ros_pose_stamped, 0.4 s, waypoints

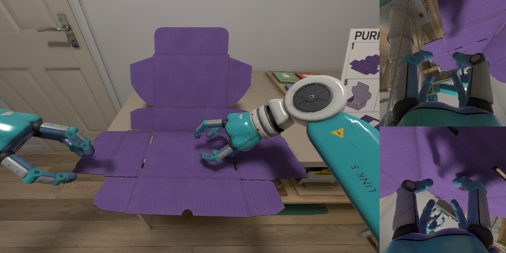R 391 -45 45, 23 69 -69, -96 29 -3, 52, tips 0 -33 123, 33 0 123, 0 33 123, -33 0 123. L 306 215 86, 3 -61 -79, 90 35 -24, 53, tips 0 33 123, 33 0 124, 0 -33 124, -33 0 123. Base. Head 0 41. Camera 160 0 305, 75 0 -66, 0 -100 0
right_pose: {position: {x: 0.3908, y: -0.0452, z: 0.0447}, orientation: {x: -0.553, y: 0.734, z: 0.223, w: 0.325}}
right_gripper: {position: 0.0522}
right_thumb: {thumb_x: 0.0000, thumb_y: -0.0329, thumb_z: 0.1232}
right_index: {index_x: 0.0332, index_y: 0.0000, index_z: 0.1234}
right_middle: {middle_x: 0.0000, middle_y: 0.0327, middle_z: 0.1230}
right_ring: {ring_x: -0.0326, ring_y: 0.0000, ring_z: 0.1231}
left_pose: {position: {x: 0.3063, y: 0.2150, z: 0.0862}, orientation: {x: 0.502, y: 0.801, z: -0.267, w: 0.187}}
left_gripper: {position: 0.0529}
left_thumb: {thumb_x: 0.0000, thumb_y: 0.0332, thumb_z: 0.1226}
left_index: {index_x: 0.0334, index_y: 0.0000, index_z: 0.1237}
left_middle: {middle_x: 0.0000, middle_y: -0.0330, middle_z: 0.1235}
left_ring: {ring_x: -0.0329, ring_y: 0.0000, ring_z: 0.1234}
base: {forward: 0.0000, left: 0.0000, turn_left: 0.000}
head: {pan: 0.000, tilt: 0.719}

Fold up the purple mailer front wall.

right_pose: {position: {x: 0.3982, y: -0.0576, z: 0.0456}, orientation: {x: -0.514, y: 0.814, z: 0.213, w: 0.167}}
right_gripper: {position: 0.0523}
right_thumb: {thumb_x: 0.0000, thumb_y: -0.0328, thumb_z: 0.1232}
right_index: {index_x: 0.0341, index_y: 0.0000, index_z: 0.1232}
right_middle: {middle_x: 0.0000, middle_y: 0.0329, middle_z: 0.1229}
right_ring: {ring_x: -0.0330, ring_y: 0.0000, ring_z: 0.1229}
left_pose: {position: {x: 0.2369, y: 0.1622, z: 0.0607}, orientation: {x: 0.483, y: 0.799, z: -0.249, w: 0.256}}
left_gripper: {position: 0.0530}
left_thumb: {thumb_x: 0.0000, thumb_y: 0.0331, thumb_z: 0.1226}
left_index: {index_x: 0.0336, index_y: 0.0000, index_z: 0.1237}
left_middle: {middle_x: 0.0000, middle_y: -0.0335, middle_z: 0.1238}
left_ring: {ring_x: -0.0332, ring_y: 0.0000, ring_z: 0.1235}
